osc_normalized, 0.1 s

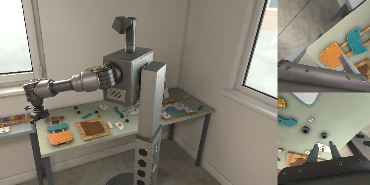R 179 -286 93, 0 27 -96, -100 -3 -1, 36. L 577 258 132, 0 0 -100, 0 -100 0, 110. Base. Camera -482 1143 970, 34 -85 -41, -92 -39 5

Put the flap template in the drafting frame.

[0.025, 0.156, -0.016, 0.012, -0.003, 0.042, 0.35, 0.000, 0.000, 0.000, 0.000, 0.000, 0.000, -1.00, 0.000, 0.000, 0.000]
